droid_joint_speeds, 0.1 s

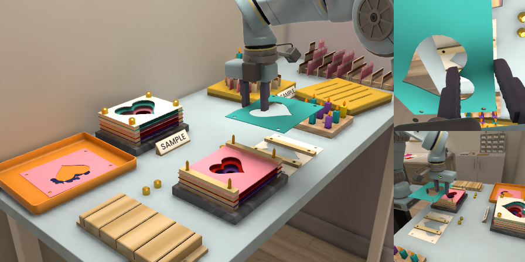R joints 20 38 -5 65 -29 98 -143, 600 -235 942, -10 0 -100, 100 -2 -10, 35. Torso joints 366. Base. Camera 172 467 1264, 59 -69 -42, -76 -65 -2

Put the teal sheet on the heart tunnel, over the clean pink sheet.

[-0.39, -0.09, -0.05, 0.15, 0.09, -0.07, 0.36, 0.65, -0.004, 0.000, 0.000, 0.00]
